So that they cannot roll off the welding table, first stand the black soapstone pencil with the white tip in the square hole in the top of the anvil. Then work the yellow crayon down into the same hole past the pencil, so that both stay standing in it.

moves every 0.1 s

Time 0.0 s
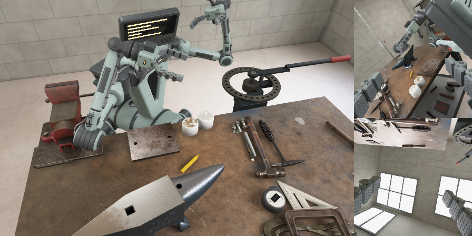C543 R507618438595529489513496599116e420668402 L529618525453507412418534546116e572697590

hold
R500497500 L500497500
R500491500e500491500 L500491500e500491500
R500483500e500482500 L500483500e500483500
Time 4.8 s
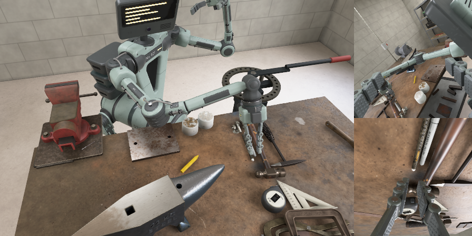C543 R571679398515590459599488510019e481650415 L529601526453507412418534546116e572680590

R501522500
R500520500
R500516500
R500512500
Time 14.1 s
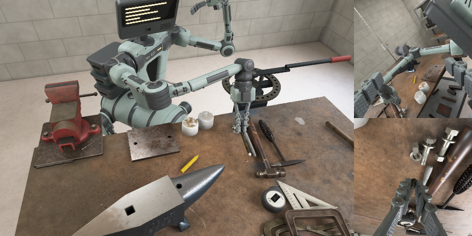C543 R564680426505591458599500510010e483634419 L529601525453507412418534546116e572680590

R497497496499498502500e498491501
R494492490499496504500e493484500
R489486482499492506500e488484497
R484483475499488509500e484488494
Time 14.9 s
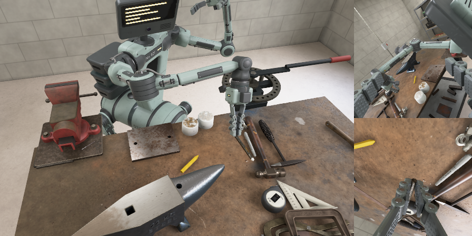C543 R553668410498589455590521538010e472622416 L529601526453507412418534546116e572680590

R482481471498485511500e484490496
R482481472498485511500e483484499
R481481472497485511500e482486499
R481481471498485510500e483492497
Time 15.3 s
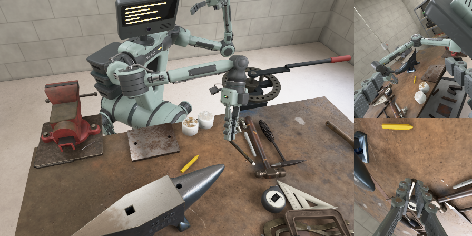C543 R545659397494587452574536556010e464617415 L529602526453507412418534546116e572680590

R481482471498485511500
R481481472498485511500
R481482473498485511500
R480482473498485511500
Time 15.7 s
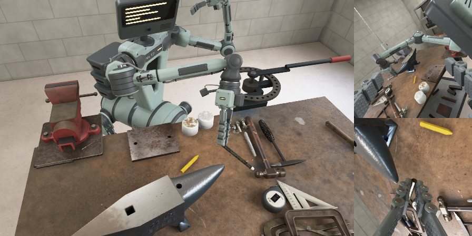C543 R536651385492585448553548570010e457615413 L529601526453507412418534546116e572680590

R479482473499486511500
R480481473499486512500
R479482473499486512500
R479482475499486512500
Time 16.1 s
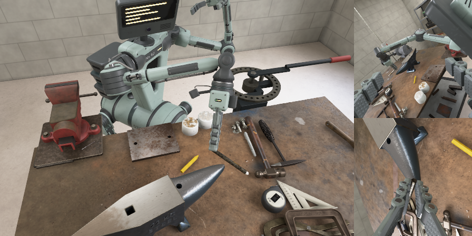C543 R527643373489583445527555579010e451614412 L529601526453507412418534546116e572680590

R478482475499486513500
R478482476499486513500
R478483476499487513500
R477484477499487514500
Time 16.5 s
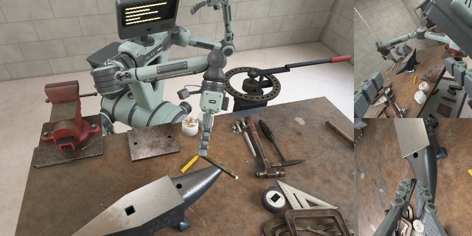C543 R517635362485580442499558581010e446612412 L529601526453507412418534546116e572680590

R476483477499488514500e489493502
R476484479499488514500
R476484480499489515500
R475486481499490516500
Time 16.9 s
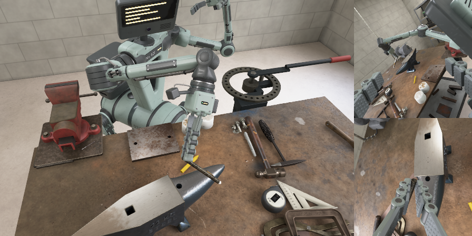C543 R506628352478576438471556578010e442610413 L529601526453507412418534546116e572680590

R475487482499490516500
R475487483499490516500
R476488485499491516500
R476489486499492517500
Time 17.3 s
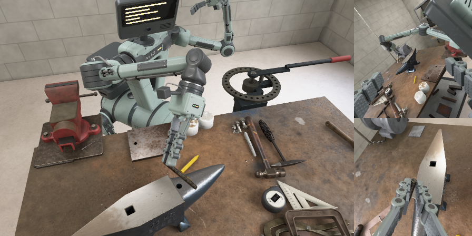C543 R495623345470569434448546571010e437609413 L529601526453507412418534546116e572680590

R476491487500492517500
R476492488500493517500
R477493489499493517500
R478493489499493517500
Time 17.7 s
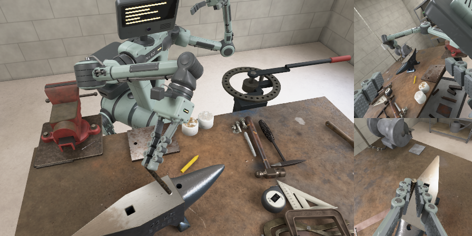C543 R484619340461559429429530564010e432609413 L529601525453507412418534546116e572680590

R478495490499493517500
R480496491499494517500
R481497491500494517500
R483497491500494516500e488508496
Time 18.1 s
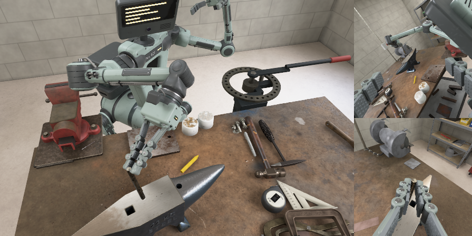C543 R475617335455548425418510556010e426610413 L529601525453507412418534546116e572680590

R488499493500495512500e491511495
R493501495500497507500e494508496
R497500498e498504498
R499500500500500501500
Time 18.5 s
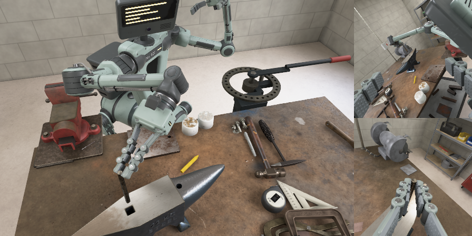C543 R471617333453542422414500552010e423613411 L529601525453507412418534546116e572680590

hold
hold
R501503499
R501507497501500501500
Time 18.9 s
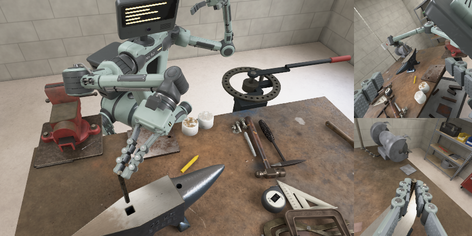C543 R471617333453542423414499552010e423613411 L529601526453507412418534546116e572680590

R501513495502500501500
R502517495502500501500
R502519497
R501520499501499501500
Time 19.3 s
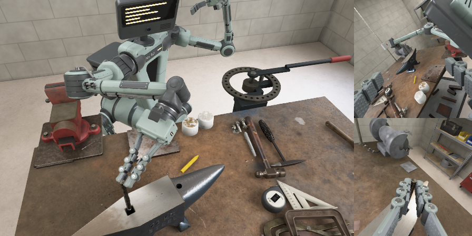C543 R472624331452543424415497552010e424616410 L529601525453507412418534546116e572680590

R499523500
R499527500
R499531499
R499533499
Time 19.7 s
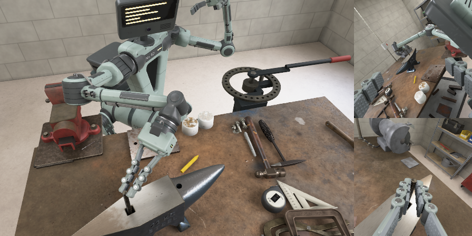C543 R471636331452543423414496551010e422620408 L529601525453507412418534546116e572680590

R498533500
R499530500
R499525500e498514495
R499518500e498512496
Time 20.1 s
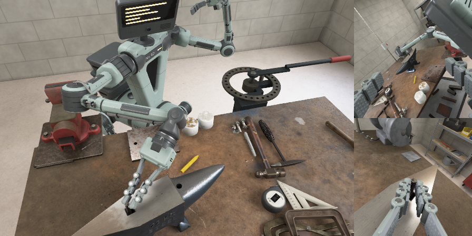C543 R471649331452543423414496551010e420626406 L529601525453507412418534546116e572680590

R499512500
R500506500500500500520
hold
hold
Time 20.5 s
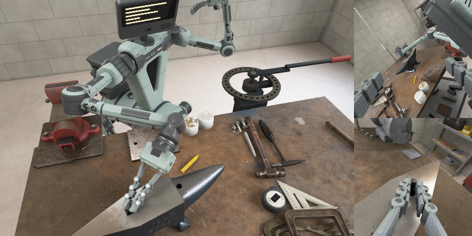C543 R471653331452543423414496551010e419628405 L529602525453507412418534546116e572680590

hold
hold
hold
hold
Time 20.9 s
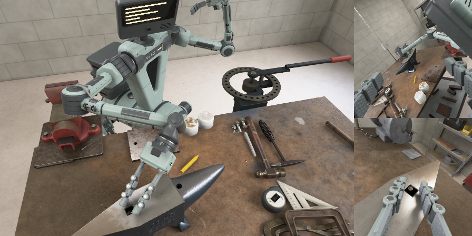C543 R471653331452543424414496551030e419628405 L529601525453507412418534546116e572680590

hold
hold
R501495500
R500489500
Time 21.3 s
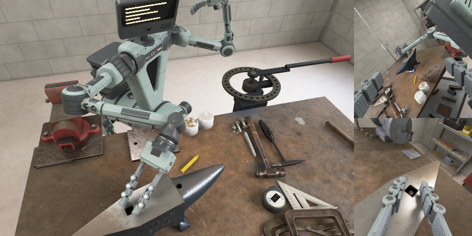C543 R471652331452543424414496551030e420628405 L529601525453507412418534546116e572680590

R500481501
R500477501
R500480500
R500486499
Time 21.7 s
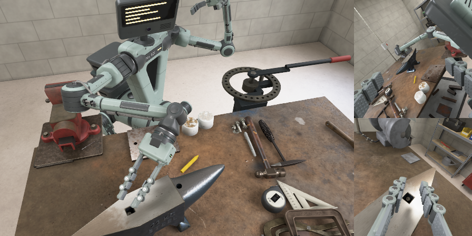C543 R471643331452543424414496551030e420625406 L529601526453507412418534546116e572680590

R500493500
hold
hold
hold
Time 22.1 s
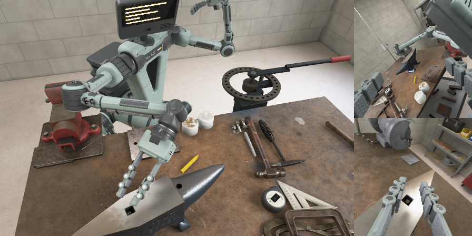C543 R471641331452543424414496551030e420625406 L529601526453507412418534546116e572680590

hold
hold
R503500504502500498500
R506501509504499496500
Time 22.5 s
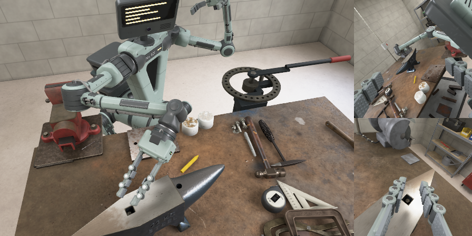C543 R471641332453545424414496551030e420624406 L529601525453507412418534546116e572680590

R511502516507498493500
R515503521510498490500
R517504523512498488500
R517505523513498487500
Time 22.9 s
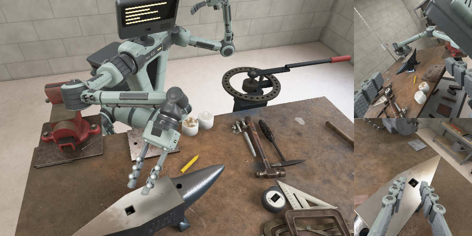C543 R477643340462561430412502548030e420624407 L529601526453507412418534546116e572680590

R517505523513499488500
R517505523513499488500
R518505524513499488500
R517506525514500489500
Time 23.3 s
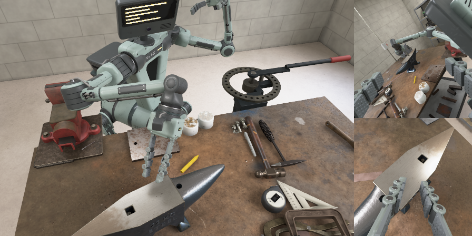C543 R485645350477579443413509548030e421623407 L529601526453507412418534546116e572680590

R516508525514501489500
R516510525515501490500e501500500
R515512525515502491500e502500500
R514513525515503491500e502502499
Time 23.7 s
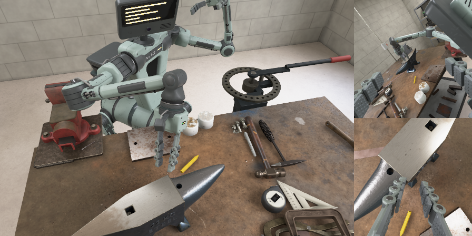C543 R492649362489592462415512552030e422623407 L529601525453507412418534546116e572680590

R512517524516503492500
R511519522516503493500
R511522520516504493500
R511523520516504493500
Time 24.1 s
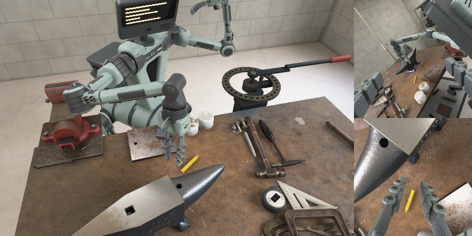C543 R498657372499599485419508559030e422627405 L529601526453507412418534546116e572680590

R511525519516503493500
R511526519516503492500
R510527518516503492500
R510526516514503493500
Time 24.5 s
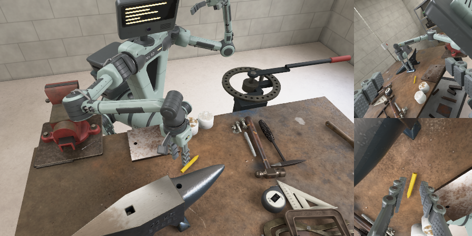C543 R503669380511599509423502564030e420633404 L529601526453507412418534546116e572680590

R508520512510502494500
R505513508506502496500
R503506504503501498500
hold
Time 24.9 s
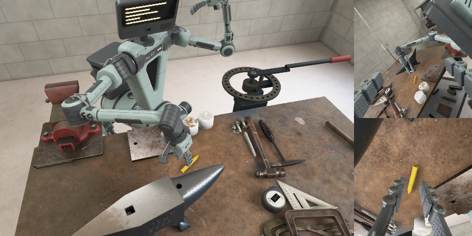C543 R505675384517597519425500566030e418637403 L529601526453507412418534546116e572680590

hold
hold
R499504500
R499509500
R499516500
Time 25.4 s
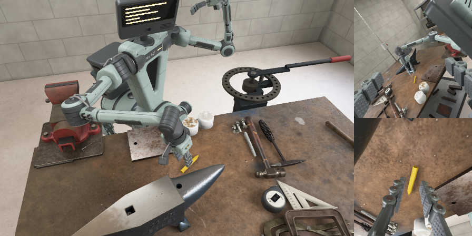C543 R505677384517597519425500566030e418638403 L529601526453507412418534546116e572680590

R499520500e496503500
R499521500
R500519500500499500500
R500516500
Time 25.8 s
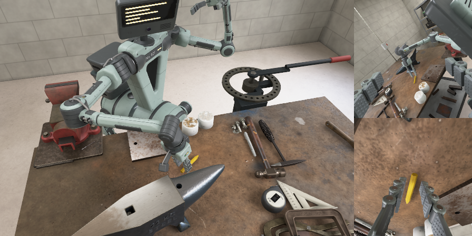C543 R505686384517597520424500566030e416640403 L529601526453507412418534546116e572680590

R500512500
R500507501
R500504501
R500502500
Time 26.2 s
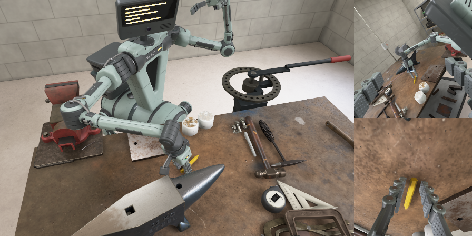C543 R505690384517597520424500565030e416641403 L529601526453507412418534546116e572680590

hold
R500500499500500500490
R500500500500500500470
R500500500
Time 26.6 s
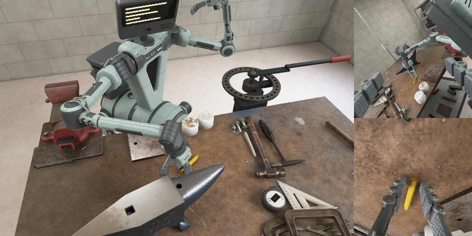C543 R505690384517597520424500565030e416641403 L529601525453507412418534546116e572680590

hold
hold
hold
hold
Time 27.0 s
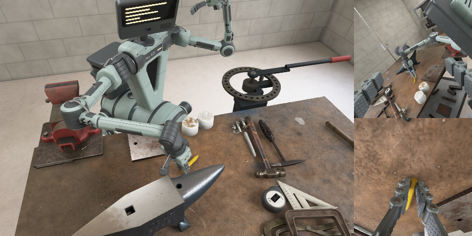C543 R505690384517597520424500565013e416641403 L529601525453507412418534546116e572680590

hold
R500499500
R500496500
R500490500
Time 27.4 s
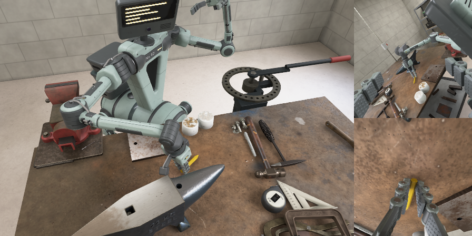C543 R505689384517597520424500565013e416641403 L529601525453507412418534546116e572680590

R500483500
R500479500
R500482500
R500488500
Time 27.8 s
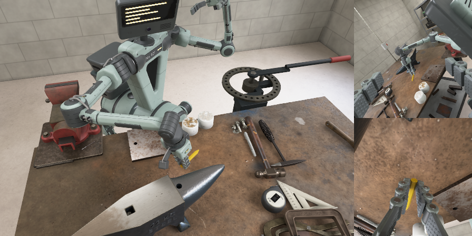C543 R505681384517597519424500565013e417639403 L529601526453507412418534546116e572680590

R500494500
hold
hold
hold
R498494497498500501500
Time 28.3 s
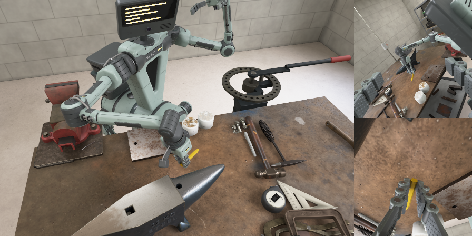C543 R505680384517597520424500565013e417638403 L529601525453507412418534546116e572680590

R495487493495500502500
R491477486491498504500
R487470480487497505500e502485503
R485467478484497506500e501483504
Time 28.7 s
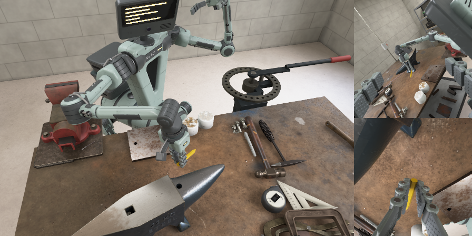C543 R501671378512599507423504563013e418634404 L529601525453507412418534546116e572680590

R485467477483496506500
R486468477483496506500
R486468477483496506500
R486467477482496506500
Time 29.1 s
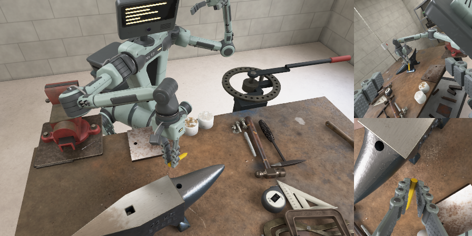C543 R494656368503598482418513556013e419629405 L529601525453507412418534546116e572680590

R486467477482496506500
R486468478483496507500
R486469478483496507500
R485470478483497508500
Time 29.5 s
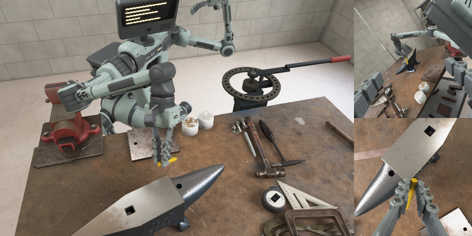C543 R488642358495590457413518547013e418625407 L529601525453507412418534546116e572680590

R485471478483498508500e497490504
R486475479484498509500
R486480480484499510500
R486486481484499511500
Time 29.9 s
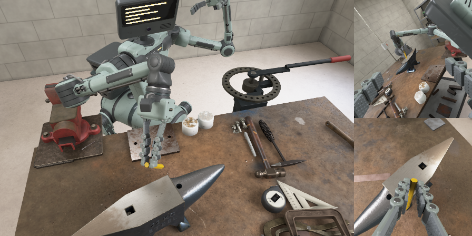C543 R481630349485576437410516540013e417622408 L529601526453507412418534546116e572680590

R487490482485500511500
R487494483486500511500
R488498483485500511500
R488501483485499511500
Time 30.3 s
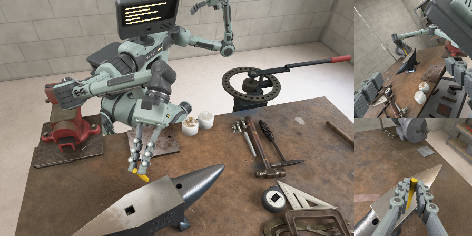C543 R476627341474556421408509537013e414624408 L529601526453507412418534546116e572680590

R488503483486499511500
R489505484486500511500
R490506486486500510500
R493506489490499507500
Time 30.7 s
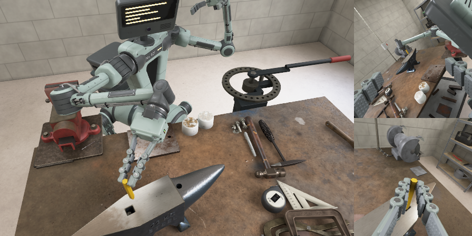C543 R471629334467533411406501535013e410630407 L529602525453507412418534546116e572680590

R496504493494499504500
R498502497
hold
R500500500500500500500
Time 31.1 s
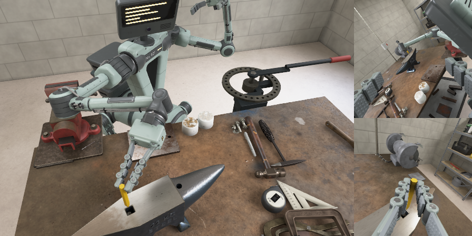C543 R469630332467527410406499534013e409632407 L529601525453507412418534546116e572680590

hold
hold
R500502500
R500505499
R500509499499500500500
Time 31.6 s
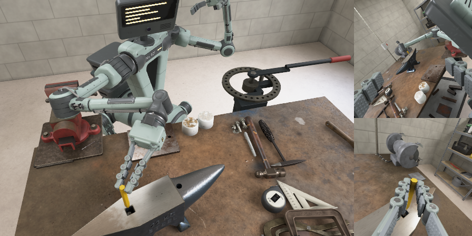C543 R469632332467526409406500534013e409632407 L529601526453507412418534546116e572680590

R500512499
R500513499
R499511499e496501501
R500508500
